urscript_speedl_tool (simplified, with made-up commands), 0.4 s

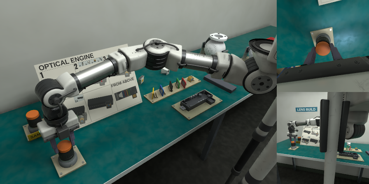R -227 565 435, -1 100 -1, 79 1 61, 45. Base. Camera 657, 3 60 80, 100 -5 0

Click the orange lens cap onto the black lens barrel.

speedl(in_tool([0.000, 0.000, -0.002, 0.00, 0.00, 0.00]), a=5)
rq_move(171)
set_base([0.000, 0.000, 0.000])
